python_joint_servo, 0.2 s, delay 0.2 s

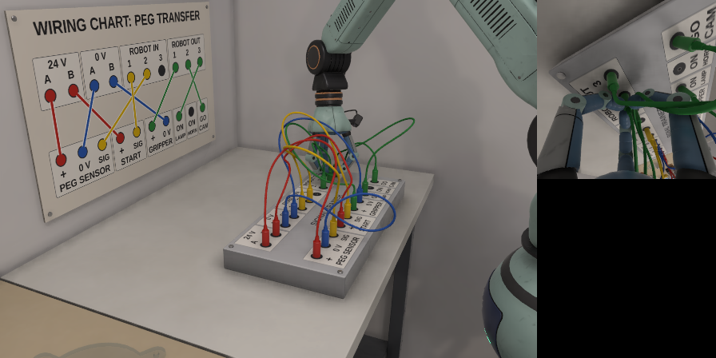R joints 34 30 99 14 56 -162, 382 -237 56, -10 20 -97, -47 86 22, 8, tips 0 -11 131, 12 4 131, -12 5 131. Torso joints 255. Base. Camera 158 763 436, 32 -88 -36, -94 -34 -1
arm.servo_j([0.597, 0.518, 1.729, 0.239, 0.976, -2.822])
arm.gripper.move(0.008)
arm.move_thumb(0.000, -0.011, 0.131)
arm.move_index(0.012, 0.004, 0.131)
arm.move_middle(-0.012, 0.005, 0.131)
torso.move(0.255)
base.move(0.000, 0.000, 0.000)

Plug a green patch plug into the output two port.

arm.servo_j([0.609, 0.406, 1.681, 0.218, 1.133, -2.792])
arm.gripper.move(0.041)
arm.move_thumb(0.000, -0.029, 0.133)
arm.move_index(0.026, 0.015, 0.135)
arm.move_middle(-0.026, 0.015, 0.134)
